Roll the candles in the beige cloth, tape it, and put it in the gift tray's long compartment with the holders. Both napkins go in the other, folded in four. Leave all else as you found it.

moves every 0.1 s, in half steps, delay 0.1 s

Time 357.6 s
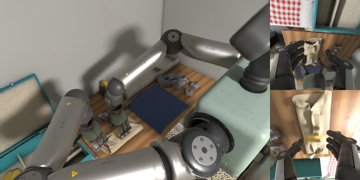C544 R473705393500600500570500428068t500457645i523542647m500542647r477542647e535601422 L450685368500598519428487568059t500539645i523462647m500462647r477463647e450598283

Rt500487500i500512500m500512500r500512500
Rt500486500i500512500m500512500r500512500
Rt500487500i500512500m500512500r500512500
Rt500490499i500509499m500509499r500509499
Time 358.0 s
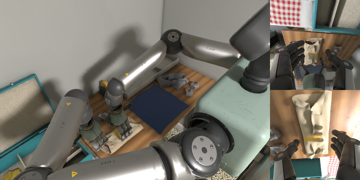C544 R473705393500600500570500428093t500444646i523555647m500555647r477555647e535601422 L450685368500598519428487568059t500539645i523462647m500462647r477463647e450598283

Rt500493499
Rr500502500
Rt500498500i500501500m500501500r500501500
Rt500499500
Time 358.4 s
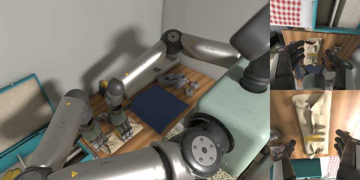C544 R473705393500600500569500428114t500433645i523565646m500565646r477565646e535601422 L450685368500598519428487568059t500539645i523462647m500462647r477463647e450598283

R503500500
R503506500
R504512499e496518496
R503518497e496528498
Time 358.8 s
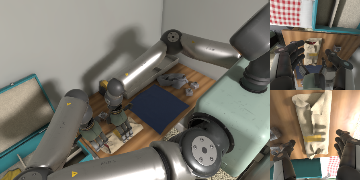C544 R473706393500600500569500428116t500432645i523566646m500566646r477566646e535601422 L450685368500598519428487568059t500539645i523462647m500462647r477463647e450598283

R503520497500500500500t500501500i500499500m500499500r500499500e496530498
R504522499
R504524499
R504520499t500501500
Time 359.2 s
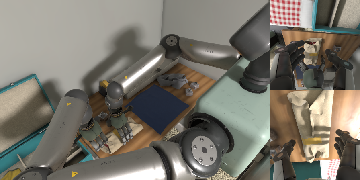C544 R473710393500600499570499428115t500433645i523565647m500565647r477565646e534606422 L450685368500598519428487568059t500539645i523462647m500462647r477463647e450598283

R503516500500500500500
R503512500t500504501i500498501m500498501r500498501
R504512499t500500499i500499500m500499500r500499500
R503512500t500501500i500499500m500499500r500499500
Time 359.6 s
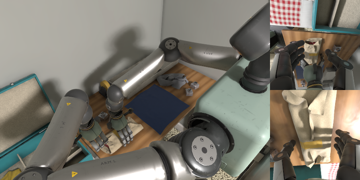C544 R473715393501600500570499428113t500434645i523565647m500565647r477565647e534609421 L450685368500598519428487568059t500539645i523462647m500462647r477463647e450598283

R503510500t500506501i500497500m500497500r500497500
R501504499t500501500i500499500m500499500r500498500
R503502500t500504501i500498501m500498501r500498501
Rt500498499i500500499m500500499r500500499
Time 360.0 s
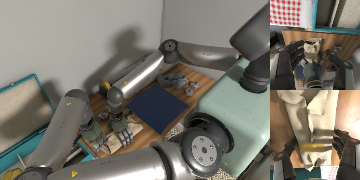C544 R473717393501600500570499428107t500437646i523562647m500562647r477562647e534611421 L450685368500598519428487568059t500539645i523462647m500462647r477463647e450598283

Rt500501500i500499500m500499500r500499500
Rt500507501i500496500m500496500r500496500
Rt500501500i500498500m500498500r500499500
Rt500503500i500498500m500498500r500498500
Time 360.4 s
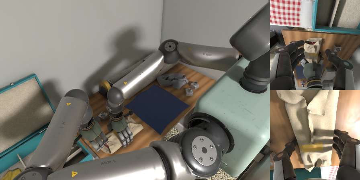C544 R473718393501600500570499428105t500438646i523561647m500561647r477561647e534611421 L450685368500598519428487568059t500539645i523462647m500462647r477463647e450598283

Rt500507501i500496501m500496501r500495501
Rt500515501i500492501m500492501r500492501
Rt500497499i500500499m500500499r500500499
Rt500496499i500502499m500502499r500502499
Rt500500499i500500499m500500499r500499500
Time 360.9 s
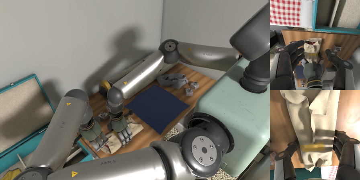C544 R473717393500600500570499428091t500446646i523555648m500555648r477555648e534611421 L450685368500598519428487568059t500539645i523462647m500462647r477463647e450598283

Rt500509500i500495501m500495501r500494501
Rt500514500i500492501m500492501r500492501
Rt500500499i500498500m500498500r500500499
Rt500501500r500500499
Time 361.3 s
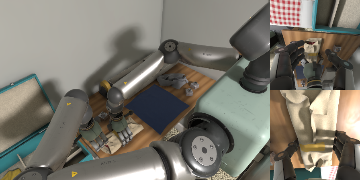C544 R473718393501600500570499428087t500448646i523553647m500553647r477553647e534611421 L450685368500598519428487568059t500539645i523462647m500462647r477463647e450598283

Rt500506500i500497500m500497500r500497500
Rt500513500i500494500m500493500r500493500
Rt500515499i500492500m500491500r500491500
Rt500516499i500492500
Rt500518499i500490500m500490500r500490500
Rm500489500r500489500
Rt500519499
Ri500490500
hold
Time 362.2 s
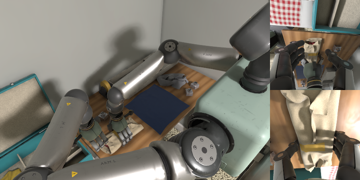C544 R473718393501600500570499428086t500448645i523551647m500551647r477552646e534611421 L450685368500598519428487568059t500539645i523462647m500462647r477463647e450598283

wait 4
Rm500489500
hold
hold
Rt500526497i500486500m500486500r500485500
Rt500530496i500484500m500483500r500483500
Re497510500
R501500499t500530496
Rr500483500
R504500499i500483500e497508497
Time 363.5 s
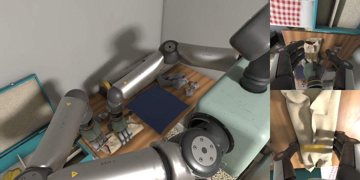C544 R473718393501600499570499428085t500449645i523551647m500551647r477552646e534612421 L450685368500598519428487568059t500539645i523462647m500462647r477463647e450598283

Rt500530496r500482500e499510499
Rm500482500
Ri500483499
hold
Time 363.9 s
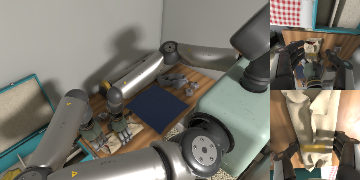C544 R473718393501600500570499428085t500449645i523551647m500551647r477552646e534613422 L450685368500598519428487568059t500539645i523462647m500462647r477463647e450598283

hold
Rt500531496
hold
hold
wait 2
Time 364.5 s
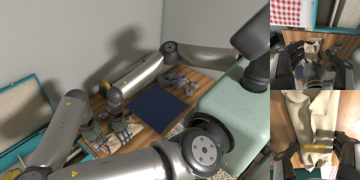C544 R473718393501600500570499428085t500449645i523551647m500551647r477552646e534613422 L450685368500598519428487568059t500539645i523462647m500462647r477463647e450598283

hold
hold
hold
hold
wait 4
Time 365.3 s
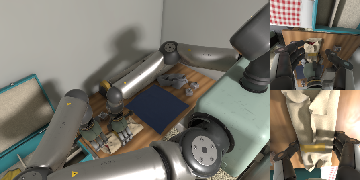C544 R473718393501600500570499428085t500449645i523551647m500551647r477552647e534613422 L450685368500598519428487568059t500539645i523462647m500462647r477463647e450598283

hold
hold
hold
hold
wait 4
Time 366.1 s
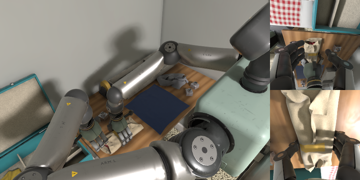C544 R473718393501600500570499428085t500449645i523551647m500551647r477552647e534613422 L450685368500598519428487568059t500539645i523462647m500462647r477463647e450598283

hold
hold
hold
hold
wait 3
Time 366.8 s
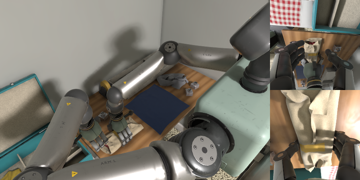C544 R473718393501600500570499428085t500449645i523551647m500551647r477552647e534613422 L450685368500598519428487568059t500539645i523462647m500462647r477463647e450598283

hold
hold
hold
hold
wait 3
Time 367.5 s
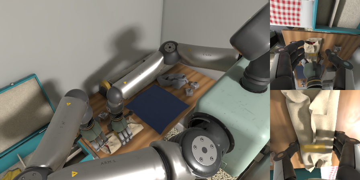C544 R473718393501600500570499428085t500449645i523551647m500551647r477552647e534613422 L450685368500598519428487568059t500539645i523462647m500462647r477463647e450598283

hold
hold
hold
hold
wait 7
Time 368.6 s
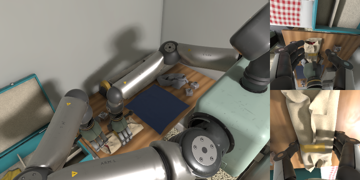C544 R473718393501600500570499428085t500449645i523551647m500551647r477552647e534613422 L450685368500598519428487568059t500539645i523462647m500462647r477463647e450598283

hold
hold
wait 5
R503498500
R503496500
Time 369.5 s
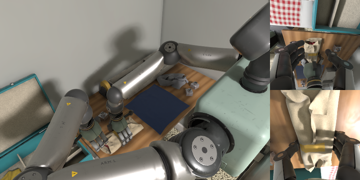C544 R473718393501600500570499428085t500449645i523551647m500551647r477552647e534613422 L450685368500598519428487568059t500539645i523462647m500462647r477463647e450598283

R503494500
R503492500
R503488500
R503486500
R503486500
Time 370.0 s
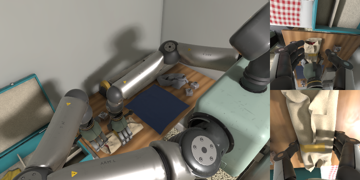C544 R473717393501600499570499428085t500449645i523550647m500551647r477551647e534612422 L450685368500598519428487568059t500539645i523462647m500462647r477463647e450598283

R503486500
R503488500
R503490500
R503492500
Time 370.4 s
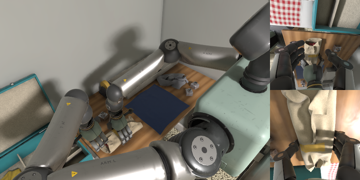C544 R473714393501600499570499428085t500449645i523550647m500551647r477551647e534611422 L450685368500598519428487568059t500539645i523462647m500462647r477463647e450598283

R503492500
hold
hold
hold
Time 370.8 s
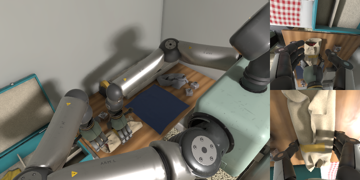C544 R473714393501600499570499428085t500449645i523550647m500551647r477551647e534610422 L450685368500598519428487568059t500539645i523462647m500462647r477463647e450598283

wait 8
R503492500
R504486502
R504480504
R504474504
R505470506
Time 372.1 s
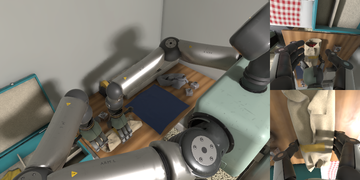C544 R473712393501600499570499428085t500449645i523550647m500551647r477551647e534609423 L450685368500598519428487568059t500539645i523462647m500462647r477463647e450598283

R507470505
R505470506
R507474507
R509480513
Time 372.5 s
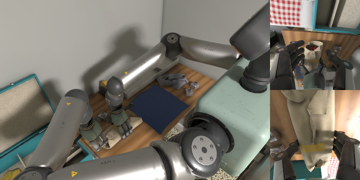C544 R474706394501600499570499428085t500449645i523550647m500551647r477551647e536605425 L450685368500598519428487568059t500539645i523462647m500462647r477463647e450598283

R512482516
R516482524
R520482531
R526484538
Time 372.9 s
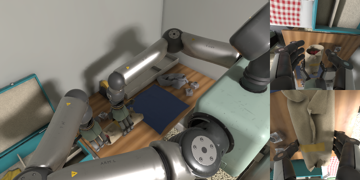C544 R475703397501600499570499428085t500449645i523550647m500551647r477551647e538603429 L450685368500598519428487568059t500539645i523462647m500462647r477463647e450598283

R530486543
R533486546
R533486549
R531486550
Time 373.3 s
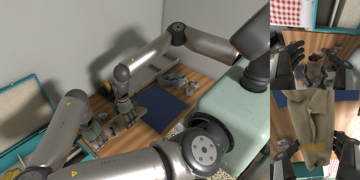C544 R481700407501600499570499428085t500449645i523550647m500551647r477551647e543600438 L450685368500598519428487568059t500539645i523462647m500462647r477463647e450598283

R531488550
R533492551
R533494549
R531494547
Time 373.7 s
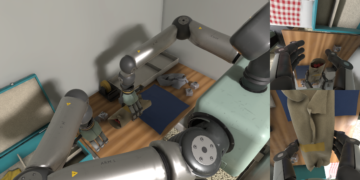C544 R487698417501600499570499428085t500449645i523550647m500551647r477551647e550598447 L450685368500598519428487568059t500539645i523462647m500462647r477463647e450598282

R529494547
R527496548e526492523
R528498553e530488524
R530498554
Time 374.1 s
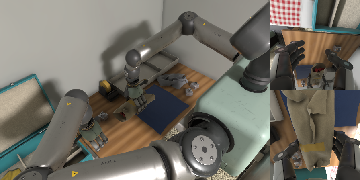C544 R493697429501600499570499428085t500449645i523550647m500551647r477551647e557596454 L450685368500598519428487568059t500539645i523462647m500462647r477463647e450598282

R531496558
R529496560
R530496564
R529498563
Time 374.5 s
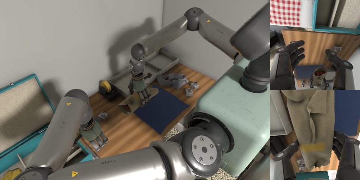C544 R498697440501600499570499428085t500449645i523550647m500551647r477551647e565595460 L450685368500598519428487568059t500539645i523462647m500462647r477463647e450598282

R530498564
R530498564
R529496563
R528496561
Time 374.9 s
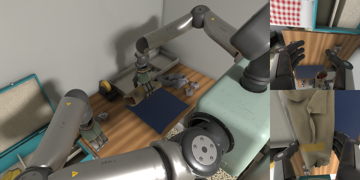C544 R505697456501600499570499428085t500449645i523550647m500551647r477551647e572595465 L450685368500598519428487568059t500539645i523462647m500462647r477463647e450598282

R528496561501498501500
R525498555
R524498551
R523496549e508496503
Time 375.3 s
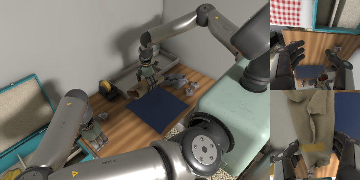C544 R510697469500600499570499429085t500449645i523550647m500551647r477551647e579595468 L450685368500598519428487568059t500539645i523462647m500462647r477463647e450598282

R519496545
R518496538
R517498531
R514498525
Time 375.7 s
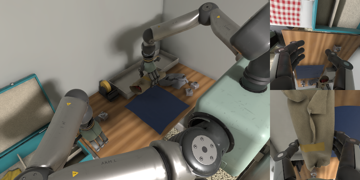C544 R514697479500600499570499429085t500449645i523550647m500551647r477551647e582594470 L450685368500598519428487568059t500539645i523462647m500462647r477463647e450598282

R510498520
R507496510
hold
R501496499
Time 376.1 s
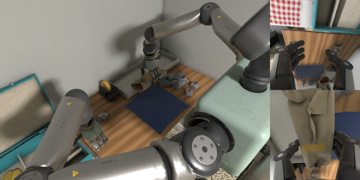C544 R516697483500600500570499429085t500449645i523550647m500551647r477551647e583594470 L450685368500598519428487568059t500539645i523462647m500462647r477463647e450598282

hold
R503498500
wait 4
Rm500482499
hold
hold
Ri500483499
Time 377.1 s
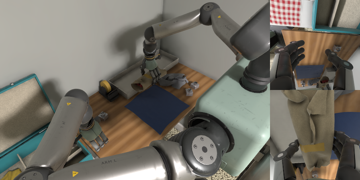C544 R516697483500600500570499429085t500448645i523550647m500551647r477551647e583594470 L450685368500598519428487568059t500539645i523462647m500462647r477463647e450598282

hold
Rr500482499
hold
B501500500
B503500500
B504500500
B505500500
B507500499
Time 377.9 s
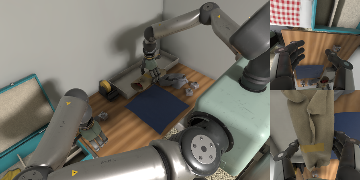C544 R515697484500600500570499429085t500448645i523550646m500550647r477551647e583594471 L449685369500598519428487568059t500539645i523462647m500462647r477463647e449598283

B509500499
B509500500
B510500500
B510500499
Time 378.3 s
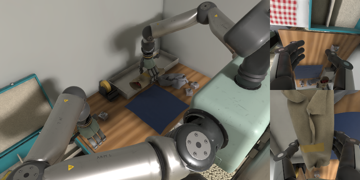C544 R513697486500600500570499429085t500448645i523550646m500550647r477551647e580594474 L447685372500598519428487568059t500539645i523462647m500462647r477463647e447598286

B510500499
B510500500
B509500500
B509500499
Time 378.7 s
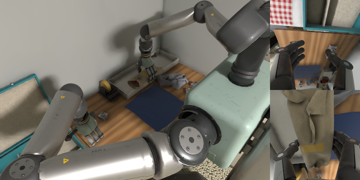C544 R511697489500600500570499429085t500448645i523550646m500550647r477551647e578594477 L444685375500598519428487568059t500539645i523462647m500462647r477463647e443598289

B508500499
B507500500
B505500500
B503500500
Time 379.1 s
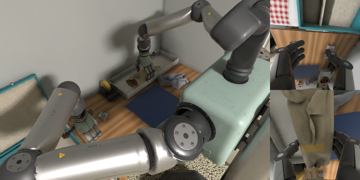C544 R508697492500600500570499429085t500448645i523550646m500550647r477551647e575594479 L441685378500598519428487568059t500539645i523462647m500462647r477463647e441598292

hold
B501500500
B502500500
B504500500
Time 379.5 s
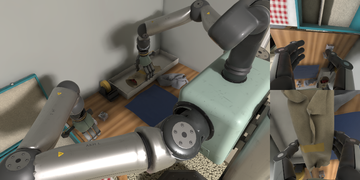C544 R507697493500600500570499429085t500448645i523550646m500550647r477551647e575594480 L441685378500598519428487568059t500539645i523462647m500462647r477463647e440598292

B507500500
B509500499
B509500499
B509500500
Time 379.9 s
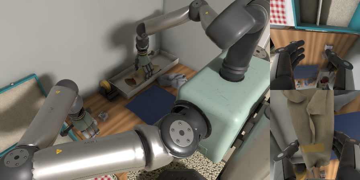C544 R506697495500600500570499429085t500448645i523550646m500550647r477551647e573594482 L439685381500598519428487568059t500539645i523462647m500462647r477463647e438598295

B509500500
B508500499
B507500499
B505500500
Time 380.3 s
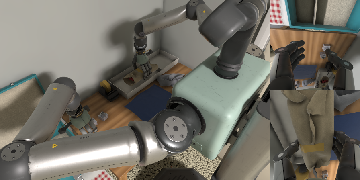C544 R503697498500600500570499428085t500448645i523550646m500550647r477551647e571594485 L436685384500598519428487568059t500539645i523462647m500462647r477463647e436598297

B503500500
hold
hold
hold
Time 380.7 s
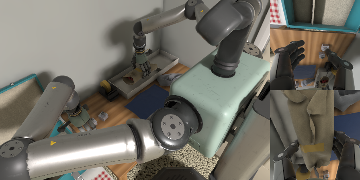C544 R502697499500600499570499428085t500448645i523550646m500550647r477551647e570594486 L435685385500598519428487568059t500539645i523462647m500462647r477463647e435598298

hold
hold
hold
hold
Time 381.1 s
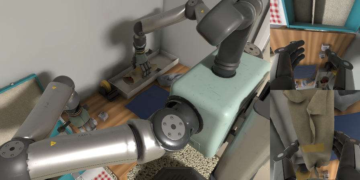C544 R502697499500600500570499428085t500448645i523550646m500550647r477551647e570594486 L435685385500598519428487568059t500539645i523462647m500462647r477463647e435598299

hold
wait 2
R497498503
R493500507
R487504512
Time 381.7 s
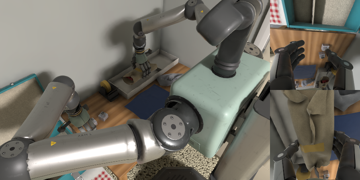C544 R502697499500600500570499428085t500448645i523550646m500550647r477551647e569594486 L435685385500598519428487568059t500539645i523462647m500462647r477463647e435598299

R481506515
R476508519501498501500
R475510520
R476512522
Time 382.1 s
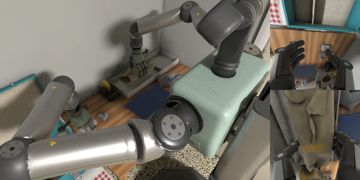C544 R497700503500600499570499429085t500448645i523550646m500550647r477551647e564597484 L435685385500598519428487568059t500539645i523462647m500462647r477463647e435598299

R478512520e462534485
R482514513e471534489
R490514509
R494512505
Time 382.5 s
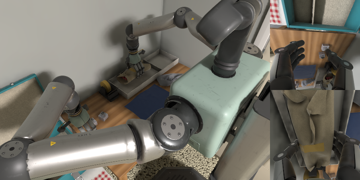C544 R492703507501600499570499429084t500448645i523550646m500550647r477551647e557602481 L435685385500598519428487568059t500539645i523462647m500462647r477463647e435598299

R497514503
R499518501
R501520501
R501520501
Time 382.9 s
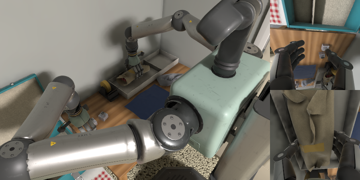C544 R491707508500600499570499429085t500448645i523550646m500550647r477551647e555606480 L435685385500598519428487568059t500539645i523462647m500462647r477463647e435599298

R501522501
R501522501
R501520501
R501516499
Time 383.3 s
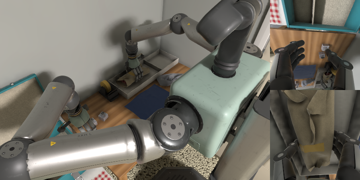C544 R490713508500600499570499429085t500448645i523550646m500550647r477551647e553609479 L435685385500598519428487568059t500539645i523462647m500462647r477463647e435599298

R501512499
R503508500
R503504500501498501500
hold
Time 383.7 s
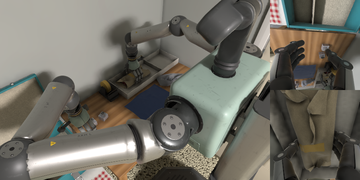C544 R490716508500600500570500429085t500448645i523550646m500550647r477551647e552612479 L435685385500598519428487568059t500539645i523462647m500462647r477463647e435599298

R501498499501500501500
hold
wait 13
R504500499500500500500t500530497i500484500m500484500r500484500
Rt500518499i500492500m500491500r500491500
